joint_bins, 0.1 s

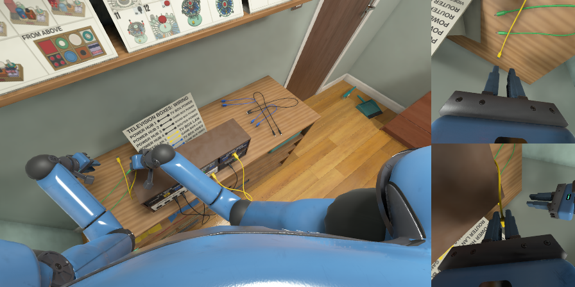R joints -47 17 96 17 -69 38, 445 261 222, 26 68 -69, -26 74 63, 13. L joints 37 9 110 17 -100 7, 487 445 198, 43 -3 -90, -55 78 -29, 21. Torso joints 742. Base. Camera 98 -11 873, 52 -9 -85, -17 -99 0

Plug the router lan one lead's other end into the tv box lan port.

128 128 129 124 128 133 1 121 134 108 119 144 124 84 128 128 128 128
